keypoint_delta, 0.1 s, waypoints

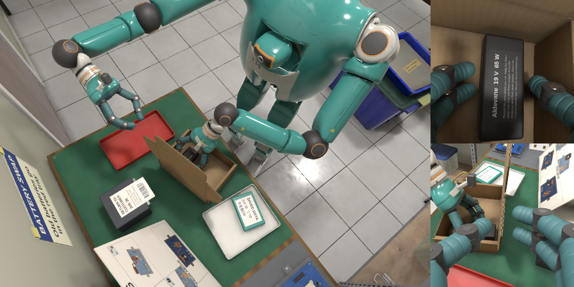R -184 667 387, 70 47 -54, -55 -13 -82, 20, tips 0 -19 146, 12 18 147, -12 18 147. L -46 876 357, -52 79 -31, -76 -26 60, 52, tips 0 35 145, 12 -34 147, -12 -34 147. Base. Camera 911, 6 90 43, 100 -6 0

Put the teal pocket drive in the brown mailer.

R499500500503500503497499496t500500500i500500500m500500500 L510470500497499503503501497t500500500i500500500m500500500 B500500500
